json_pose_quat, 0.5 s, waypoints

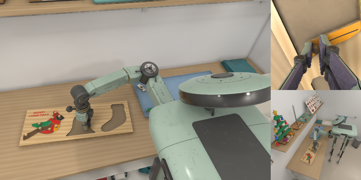R 485 405 37, 1 0 -100, 92 -39 1, 11. Base. Camera -183 368 976, 66 -22 -72, -26 -96 6
{"arm": {"position": [0.485, 0.405, 0.037], "rotation": [0.002, 0.833, 0.554, 0.003], "gripper": 0.011}, "base": [0.000, 0.000, 0.000]}

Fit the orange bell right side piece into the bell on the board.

{"arm": {"position": [0.485, 0.404, 0.036], "rotation": [0.002, 0.830, 0.557, 0.003], "gripper": 0.026}}
